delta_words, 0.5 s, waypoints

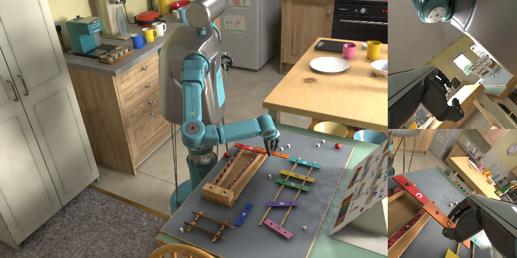R 242 1009 1333, 0 100 -1, 53 0 85, 21, tips 15 28 124, 21 64 125, 4 65 125. L 129 917 2020, 50 64 -58, -42 77 49, 19, tips 16 -23 106, 17 -71 108, 7 -44 74. Base. Camera 1098, -5 54 84, 100 9 0

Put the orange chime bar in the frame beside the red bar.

R left 92 away 45 ccw 1 close 15t501512497i500492498m500495498 L right 0 open 1t500500500m500500500 B500500500
